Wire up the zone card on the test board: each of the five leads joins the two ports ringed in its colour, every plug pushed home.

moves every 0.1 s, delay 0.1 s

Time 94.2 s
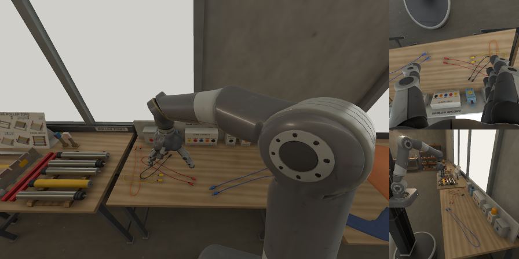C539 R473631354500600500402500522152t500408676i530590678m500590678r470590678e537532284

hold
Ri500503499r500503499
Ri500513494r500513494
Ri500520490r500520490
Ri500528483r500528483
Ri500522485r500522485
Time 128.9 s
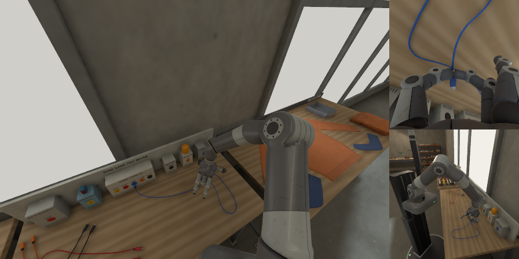C539 R518706377490599490456486411000t500486658i530597675m500508659r470597675e563566327

R518506556501525501500i500511494r500511494
R515507553501523500500i500508495r500508495
R511507547501520500500i500505496m500495498r500505496
R506508540501515500500t500504498i500502498m500494497r500502498
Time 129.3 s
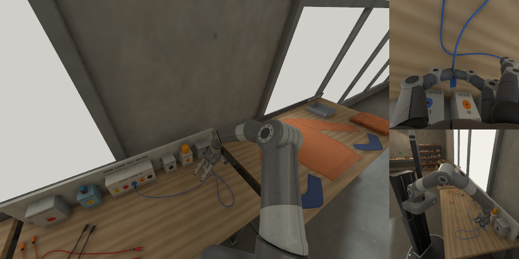C539 R526708402486599494426486434000t500487657i530609669m500508660r470609669e564578334

R502509533501509500500i500499500r500499500
R497508524501504500500t500505498i500498501m500493496r500498501
R494507517i500497502m500492496r500497502
R496504509502500500500t500505497i500497502m500491495r500497502
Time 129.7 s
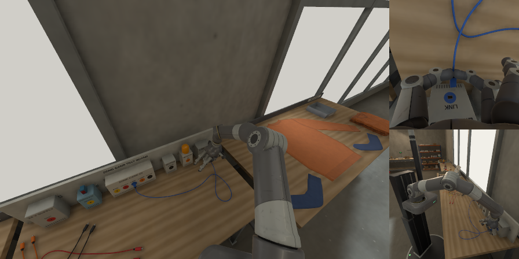C539 R527712417485599496416485447000t500487657i530610668m500508660r470610668e561590340

Rt500506497i500496503r500496503
Ri500496503m500490494r500496503
Rt500507496i500495503m500489493r500495503
hold
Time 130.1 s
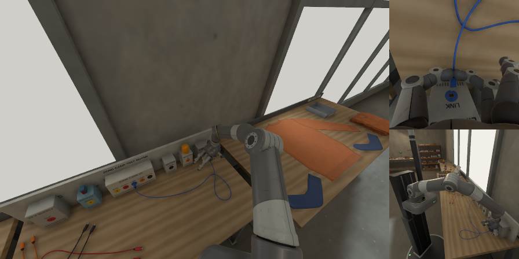C539 R526713419485599498416486447000t500487658i530606670m500508660r470606670e560592341

Rt500508496i500495502m500487493r500495502
R499499504498500503500t500508495i500495502m500487492r500495502
R498497508496500506500t500509495i500495503m500486491r500495503
R497498509
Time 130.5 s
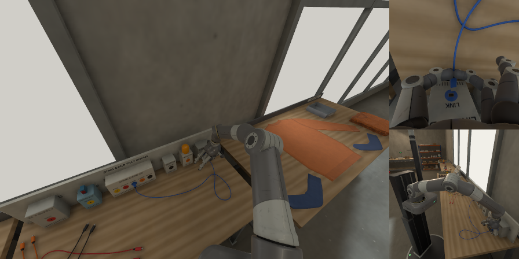C539 R526713420483598497417484447000t500487658i530600673m500508660r470600673e560593341

R497500507i500497502r500497502
R496500505
R497500505
R499499504
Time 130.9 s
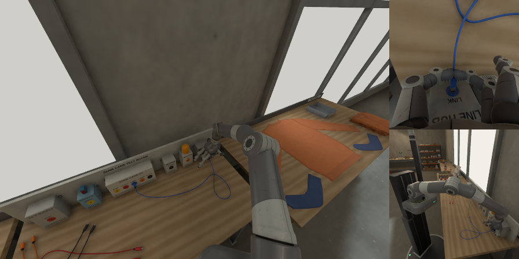C539 R525712423479598494417479448000t500487658i530597676m500508660r470597676e560598343

Ri500498501r500498501
R498496502
R497495502
R497493502
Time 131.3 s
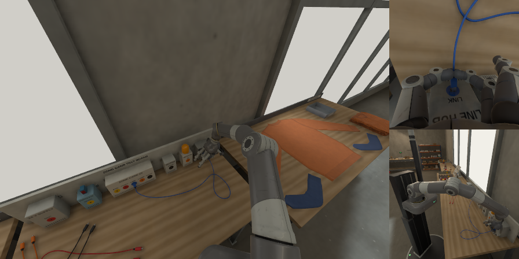C539 R524712424480598494417480448000t500487658i530595676m500508660r470595676e559598343

R496493503
R497495503
hold
hold
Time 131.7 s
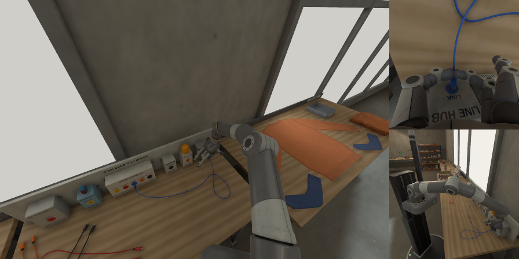C539 R524711423480598494417480448000t500487658i530595677m500508660r470595677e559597343

R501497497
R504498491
R506504489
R504509490
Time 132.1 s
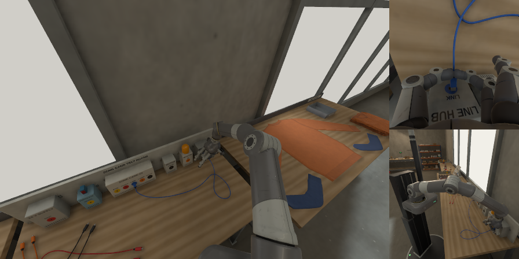C539 R525710421480598494417480448000t500488658i530595677m500508660r470595677e561595341

R502508495
R501503498
hold
hold
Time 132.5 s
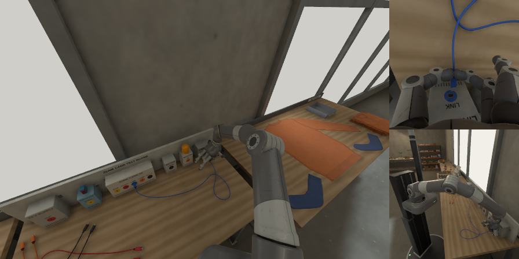C539 R526713419479598494417480448000t500488658i530595677m500508660r470595677e562594341

R501499506
R502499512499500501500
R500499511
R498500508500500500500
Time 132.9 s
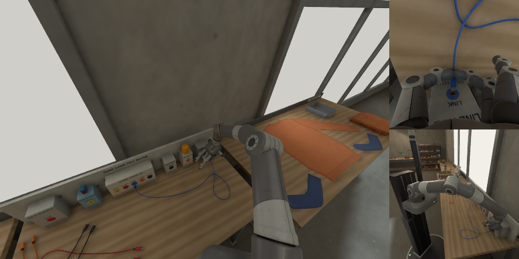C539 R526713421479598494417479448000t500488658i530595677m500508660r470595677e562597342

R497499506
R497499504
R498500503
R498499503
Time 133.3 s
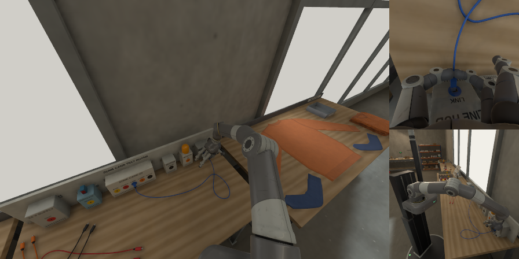C539 R526713424479598493417479448000t500488658i530595677m500508660r470595677e560600343

R497497503
R497495503
R497494503
R496494503
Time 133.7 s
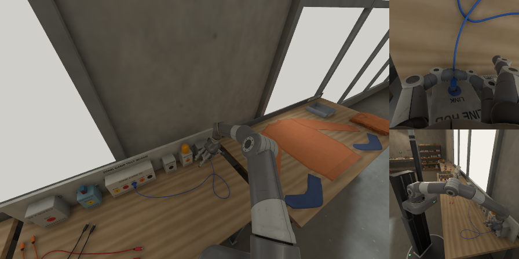C539 R525712424479598493417479448000t500488658i530595677m500508660r470595677e559599343

hold
hold
hold
hold
R501498498
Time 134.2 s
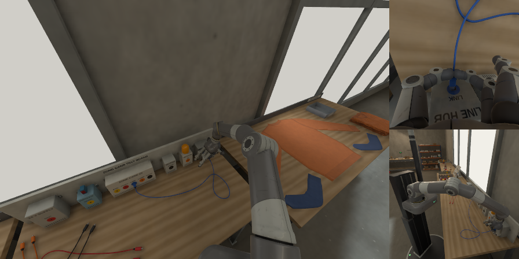C539 R525711424479598493417479448000t500487658i530595677m500508660r470595677e559599343

R504498491
R505503487
R503507488
R501505494
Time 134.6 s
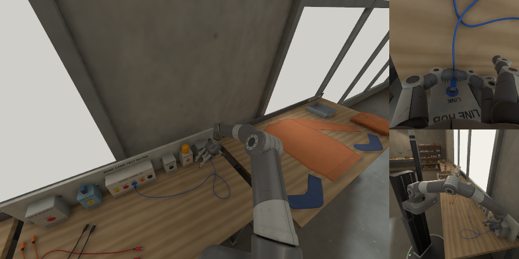C539 R526712421479598494417479448000t500488658i530595677m500508660r470595677e562595342

R500501498
hold
hold
hold
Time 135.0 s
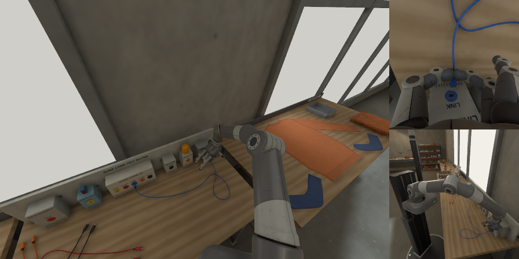C539 R526713419479598494417479448000t500488658i530595677m500508660r470595677e563594341

R498498506
R497497510
R496498510
R497499508
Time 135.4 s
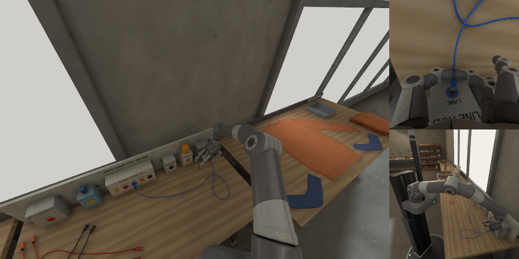C539 R526712422479598494417479448000t500488658i530595677m500508660r470595677e561596342

R497500506
R497500504
R498499503
R499498502
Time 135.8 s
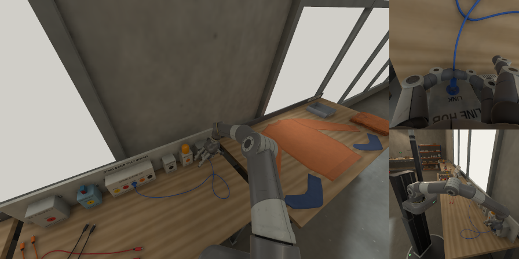C539 R524712424479598493417479448000t500488658i530595677m500508660r470595677e559599343

R498496502501500500500
R497494502
R497494502
hold
